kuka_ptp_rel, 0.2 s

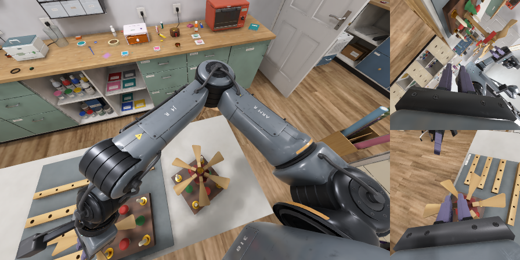R joints 97 10 -87 112 -48 -1 -78, 334 209 289, -3 69 -72, 100 4 0, 17. L joints -30 116 -29 88 -30 97 -60, 260 494 203, -21 -93 -31, 44 -37 82, 19. Torso joints 442. Base. Camera 209 -47 719, 37 -35 -86, -69 -72 0

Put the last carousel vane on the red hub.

R: PTP_REL {A1 -0.45, A2 0.11, A3 -0.40, A4 0.14, A5 0.28, A6 -0.44, A7 -0.39}
R: GRIP(0.0)
